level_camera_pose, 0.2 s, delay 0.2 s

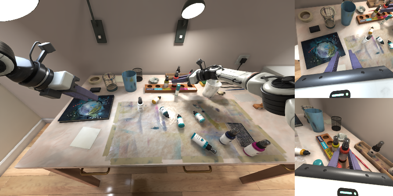R 201 385 623, -65 52 56, 65 0 76, 32. L -251 287 320, 23 85 48, 97 -18 -15, 40. Base. Head -2 42. Camera 459, 0 67 74, 100 0 0
R550596406435552556565500576032 L437572330523585548597482485040 B500500500 E500500

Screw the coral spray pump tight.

R550598406435551556565500576025
